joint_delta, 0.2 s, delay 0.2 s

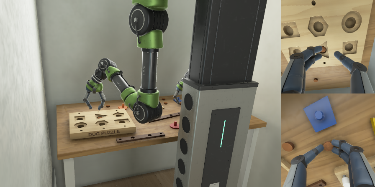R joints 8 10 93 40 -95 105, 542 -216 19, 0 0 -100, -29 -96 0, 19, tips 0 -20 145, 12 17 146, -12 16 146. L joints 24 -9 129 -31 -94 -136, 368 407 105, 0 -1 -100, 21 98 0, 31, tips 0 24 146, 12 -24 147, -12 -24 147. Torso joints 622. Base. Camera -799 534 563, 90 -30 -31, -30 -95 4

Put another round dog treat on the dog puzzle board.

R449474588496477571485t500508498i500494498m500494498 L642472529617582319501t500500500i500501500m500500500
